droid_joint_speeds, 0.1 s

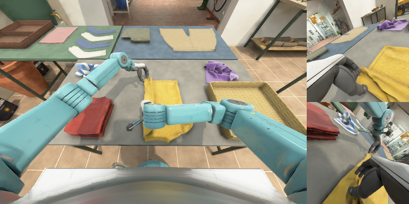R joints 62 13 -86 118 19 -99 81, 384 32 857, 0 -1 -100, 98 21 0, 41, tips 15 19 124, 21 74 125, 4 75 125. L joints 68 10 -51 47 64 -53 2, 663 57 849, -13 -28 -95, -91 41 0, 40, tips 15 -19 125, 21 -75 125, 4 -74 125. Torso joints 288. Base. Head 0 56. Camera 147 0 1331, 56 0 -83, 0 -100 0

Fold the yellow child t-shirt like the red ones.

[-0.08, 0.11, -0.13, -0.06, -0.13, 0.19, 0.05, 0.58, 0.000, 0.000, 0.000, 0.000, 0.000, 0.000, 0.000, 0.000, 0.000, 0.01, -0.18, 0.01, -0.34, 0.04, 0.14, -0.19, 0.58, 0.000, 0.000, 0.000, 0.000, 0.000, 0.000, 0.000, 0.000, 0.000, 0.000, 0.000, 0.000, 0.00, 0.00, 0.00]
